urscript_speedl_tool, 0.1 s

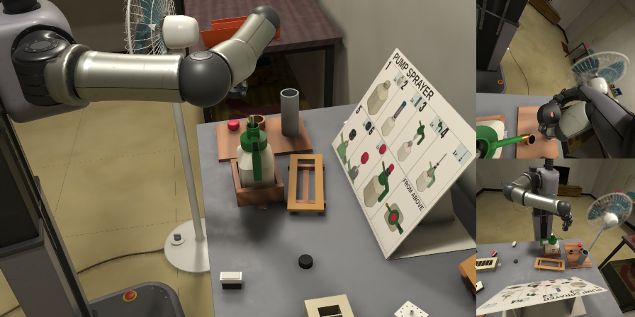R -52 559 1054, 3 100 -1, -76 3 65, 35, tips 13 15 104, 20 62 105, 5 62 105, -8 36 47. Base. Camera 796, -5 59 81, 100 8 0

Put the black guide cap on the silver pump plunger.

speedl(in_tool([0.098, -0.087, 0.008, 0.13, -0.10, -1.35]), a=5)
rq_move(192)
set_thumb([0.000, 0.000, 0.000])
set_index([0.000, 0.000, 0.000])
set_middle([0.000, 0.000, 0.000])
set_ring([0.000, 0.000, 0.000])
set_base([0.000, 0.000, 0.00])
